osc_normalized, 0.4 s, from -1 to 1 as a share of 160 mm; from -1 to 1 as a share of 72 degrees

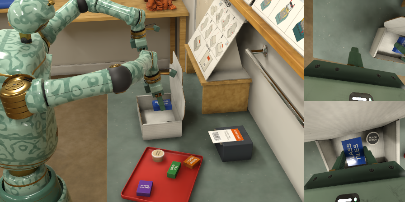R 591 44 87, 25 1 -97, -3 -100 -2, 51. L 556 280 183, 15 -1 -99, -1 -100 1, 0. Base. Camera 350 -1390 933, 12 86 -50, 99 -15 -3

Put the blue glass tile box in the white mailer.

[0.001, 0.018, -0.361, 0.000, -0.001, 0.006, 0.27, 0.000, 0.000, 0.000, 0.000, 0.000, 0.000, 1.00, 0.000, 0.000, 0.000]
